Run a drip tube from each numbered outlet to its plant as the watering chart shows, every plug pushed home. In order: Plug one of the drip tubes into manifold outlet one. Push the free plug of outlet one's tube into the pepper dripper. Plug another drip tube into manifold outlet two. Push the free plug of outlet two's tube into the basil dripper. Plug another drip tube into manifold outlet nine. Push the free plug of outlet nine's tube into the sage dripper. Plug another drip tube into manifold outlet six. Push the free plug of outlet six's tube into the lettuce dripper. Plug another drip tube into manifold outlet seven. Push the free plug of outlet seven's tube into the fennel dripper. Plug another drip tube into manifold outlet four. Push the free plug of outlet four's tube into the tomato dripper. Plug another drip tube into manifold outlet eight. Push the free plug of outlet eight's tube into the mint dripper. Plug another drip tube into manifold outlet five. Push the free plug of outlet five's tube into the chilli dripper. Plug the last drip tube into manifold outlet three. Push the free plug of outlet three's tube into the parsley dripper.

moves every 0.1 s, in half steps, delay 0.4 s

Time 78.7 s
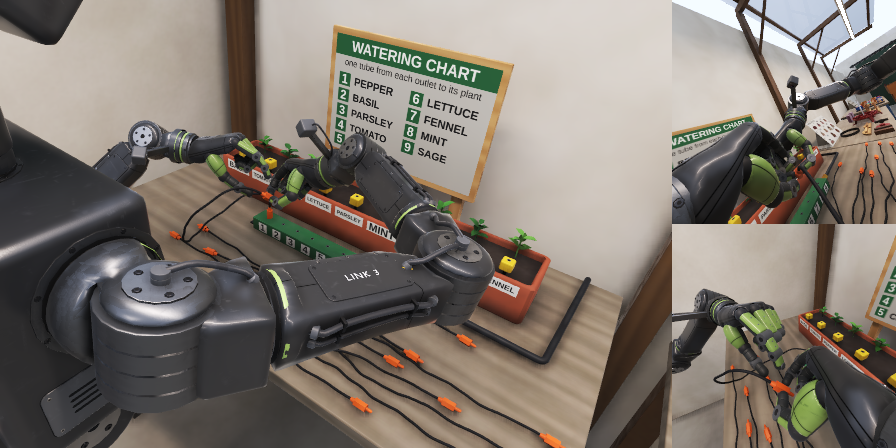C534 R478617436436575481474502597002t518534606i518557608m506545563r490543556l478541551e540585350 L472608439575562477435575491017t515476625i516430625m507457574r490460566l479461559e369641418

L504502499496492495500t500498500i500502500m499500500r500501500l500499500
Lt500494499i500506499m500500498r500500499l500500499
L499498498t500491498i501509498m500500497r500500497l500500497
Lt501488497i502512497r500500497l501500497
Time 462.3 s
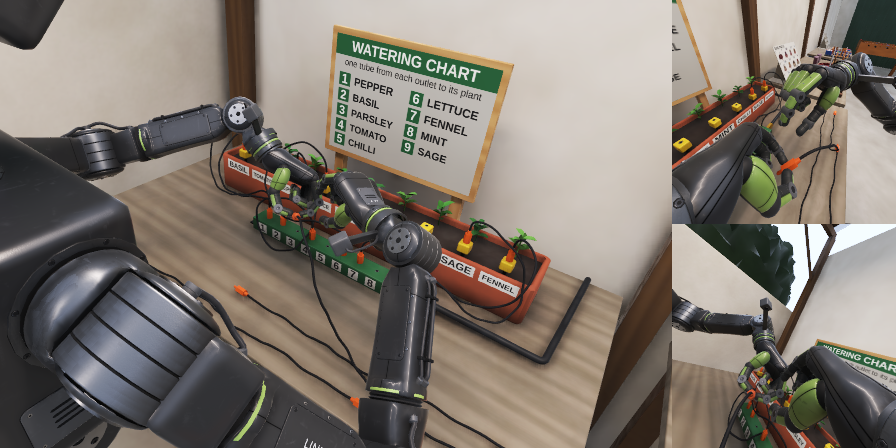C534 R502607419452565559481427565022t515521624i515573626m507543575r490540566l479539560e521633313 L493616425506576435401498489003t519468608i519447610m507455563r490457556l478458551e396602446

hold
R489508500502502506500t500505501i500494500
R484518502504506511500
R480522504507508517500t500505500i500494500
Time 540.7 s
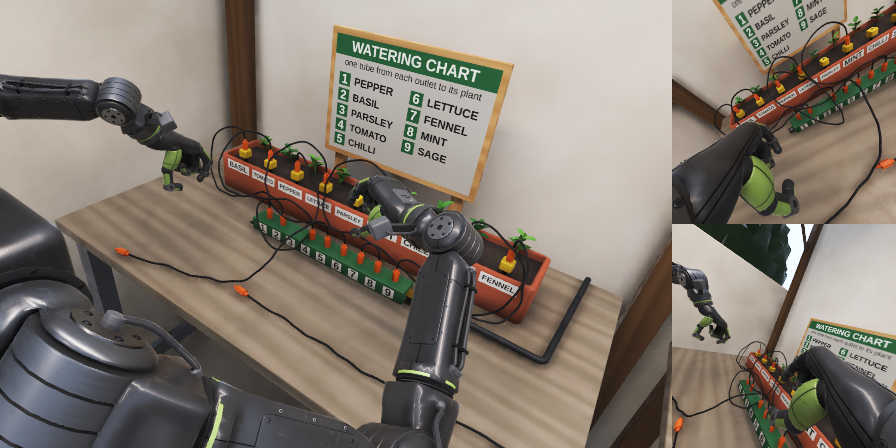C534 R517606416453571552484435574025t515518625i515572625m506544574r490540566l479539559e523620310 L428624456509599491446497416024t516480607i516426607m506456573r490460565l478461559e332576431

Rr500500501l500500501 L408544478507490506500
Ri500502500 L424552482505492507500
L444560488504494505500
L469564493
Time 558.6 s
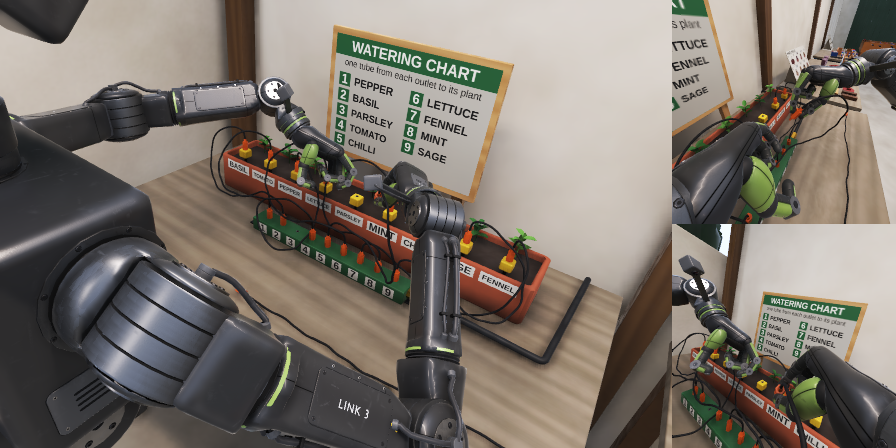C534 R535608435466576555532454583001t515536624i516558625m507545562r490543556l478542551e535619323 L502613447509580441401500485026t516482606i517425608m506456574r490460566l479461560e402583454

R555502552471524507500 L468486478513490499500
R553504554471524507500 L480492486508494499500
R549504554473522508500 L491496493504498500500
R541512544479518506500
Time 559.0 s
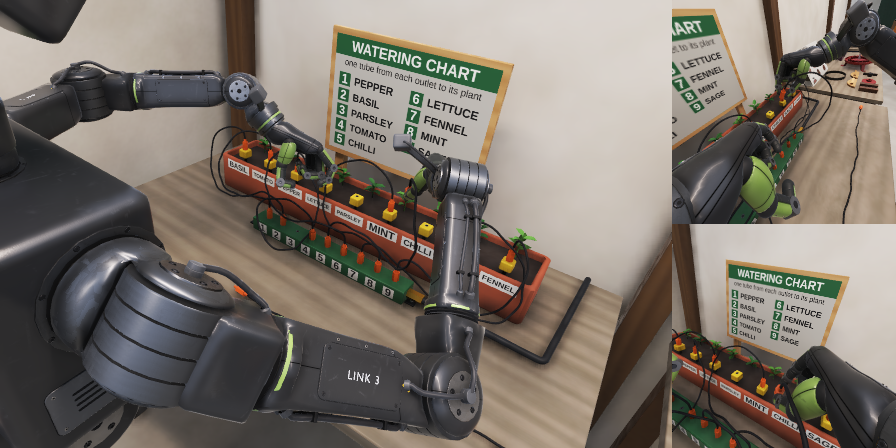C534 R549607441469585543550476583001t515536624i516558625m507545562r490543556l478542551e539610335 L493610441516588455404504473026t516482606i517425608m506456574r490460566l479461560e386575457

R529524530484514502500
R515536516489510500500
R505544507
R500552500
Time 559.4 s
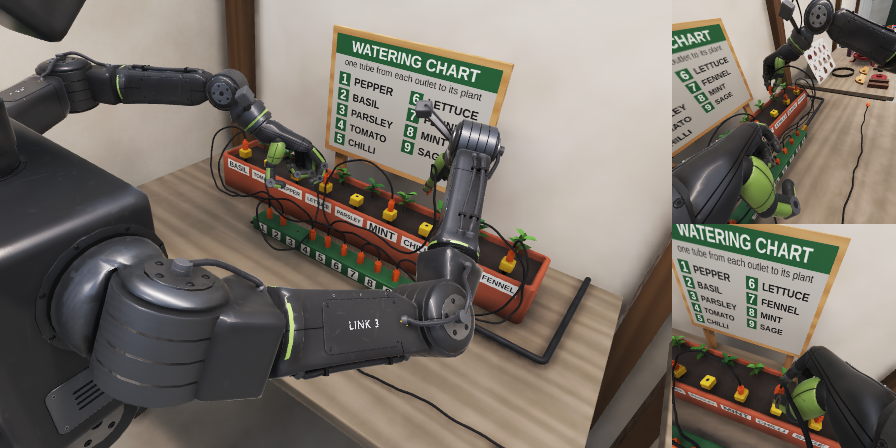C534 R560609452469590530563496577001t515536624i516558625m507545562r490543556l478542551e537598352 L491609439518590460405505471026t516482606i517425608m506456574r490460566l479461560e383573457

R499552498
R499544498
R497532499
R497520497
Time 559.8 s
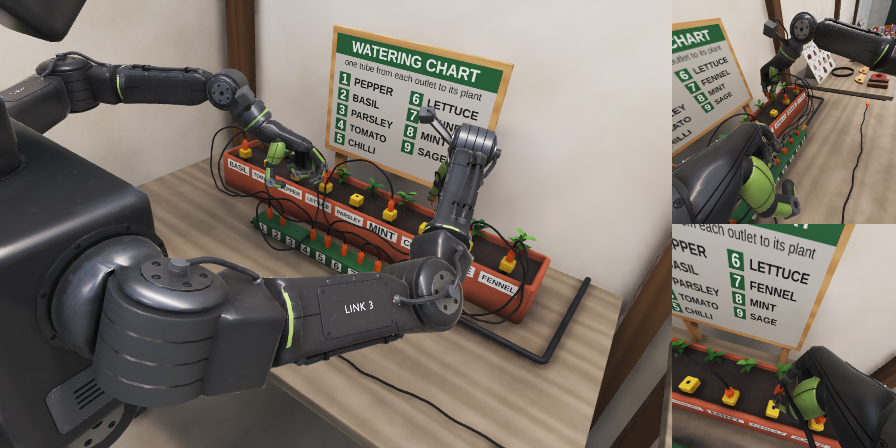C534 R563619454470591527567500575001t515536624i516558625m507545562r490543556l478542551e534599355 L491609439517590459405505471026t516482606i517425608m506456574r490460566l479461560e383573457

hold
hold
hold
hold
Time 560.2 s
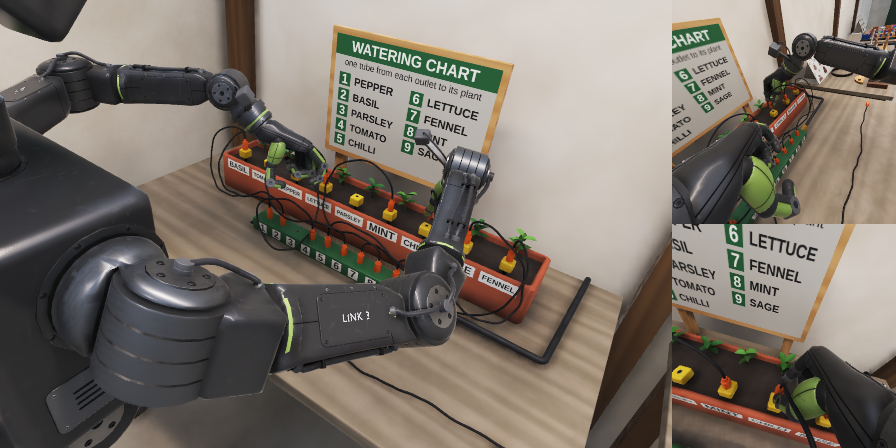C534 R562627454470591527567500575001t515536624i516558625m507545562r490543556l478542551e533603354 L491609439517590459404505471026t516482606i517425608m506456574r490460566l479461560e384573457

R499498498497500503500
R499502498494500507500
R497504499494500507500
R497508497496500506500
R497510497
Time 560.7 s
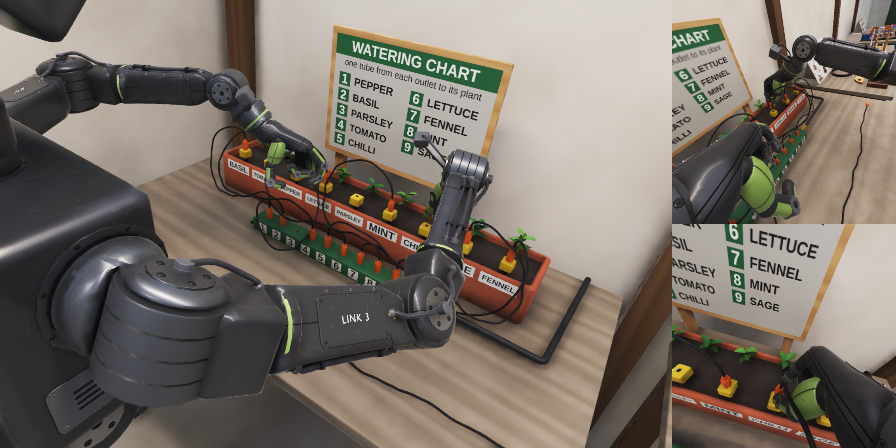C534 R563627454470591527567500575001t515536624i516558625m507545562r490543556l478542551e533602354 L491609439517590459404505471026t516482606i517425608m506456574r490460566l479461560e384573457

R499510496
R499508496
R499508498
hold
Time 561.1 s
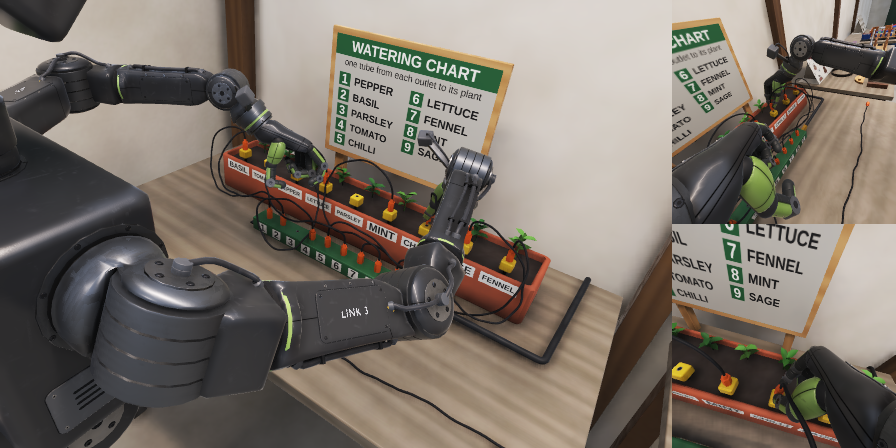C534 R562629454465591524567506574001t515536624i516558625m507545562r490543556l478542551e533601356 L491609439517590459404505471026t516482606i517425608m506456574r490460566l479461560e384573457

hold
hold
R497510497t503526489i505475489
R496516495t503528487i505473487
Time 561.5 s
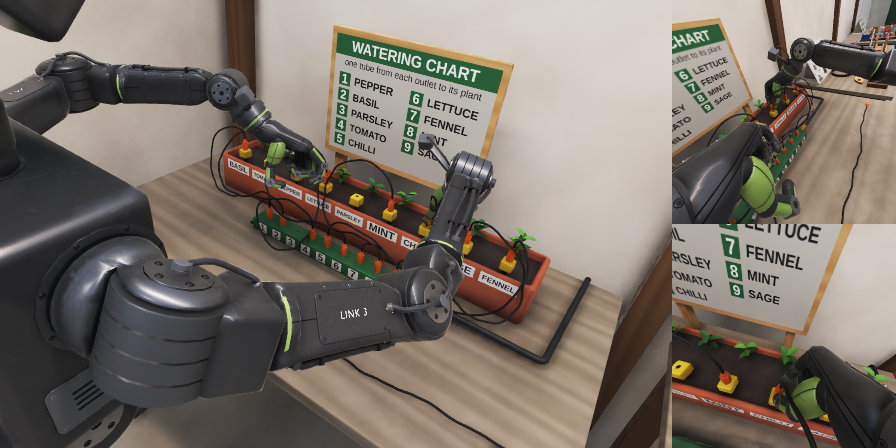C534 R563630454465591524567506574001t515536624i516558625m507545562r490543556l478542551e532602356 L491609439517590459404505471026t516482606i517425608m506456574r490460566l479461560e384573457

R498522494
R497528493t503528487
R495530493
R496530495
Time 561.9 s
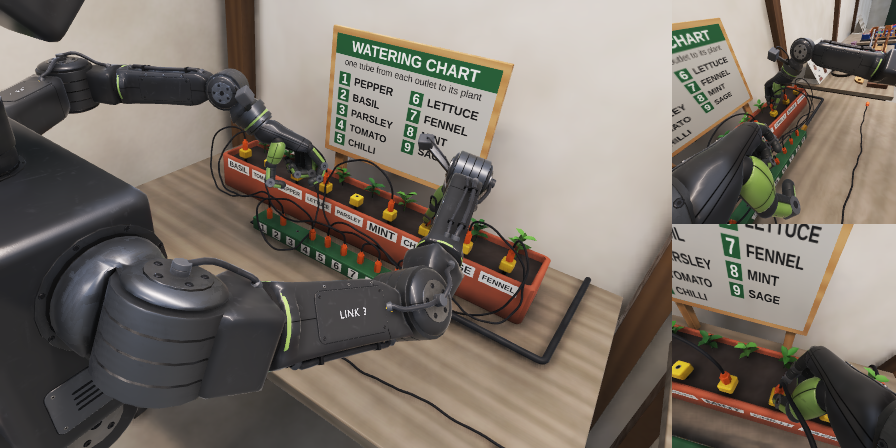C534 R562631454465591524567506574000t515536624i516558625m507545562r490543556l478542551e532602355 L491609439517590459404505471026t516482606i517425608m506456574r490460566l479461560e384573457

R497518497
R497510497
R497504499
R497498499
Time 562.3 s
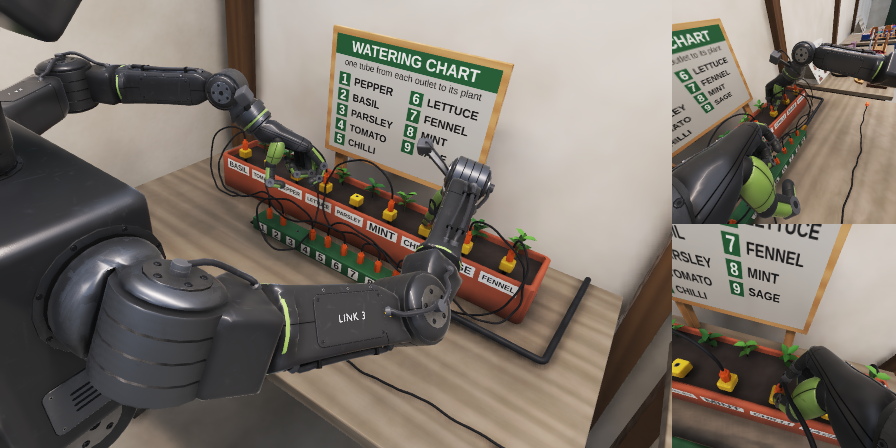C534 R562632453466591525567504574000t516537623i517559625m507545562r490543556l478542551e532603355 L491609439517590459404505471026t516482606i517425608m506456574r490460566l479461560e384573457

hold
R497498499
hold
hold
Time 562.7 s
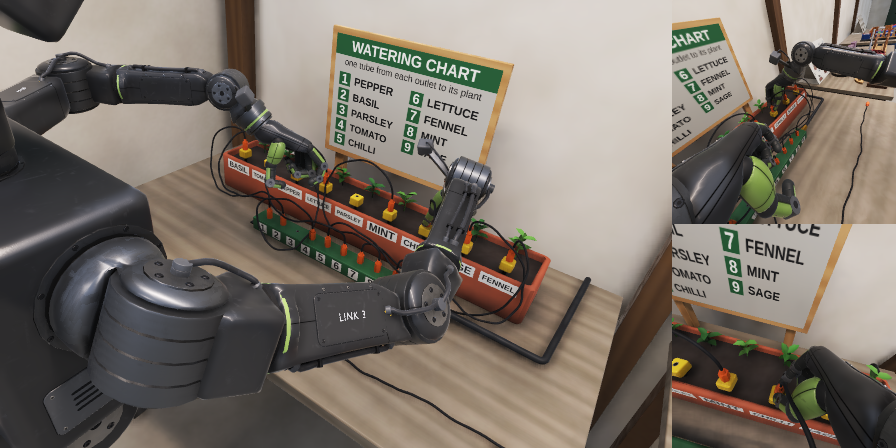C534 R563632453465591524567506574000t515537624i517559625m507545562r490543556l478542551e532603355 L491609439517590459404505471026t516482606i517425608m506456574r490460566l479461560e384573457

R497496499t503525489i504475488
R497492499t503523491i504476490
Rt503522491i504478490
R497492497500500500500t503521492i504478491
Ri504479491
hold
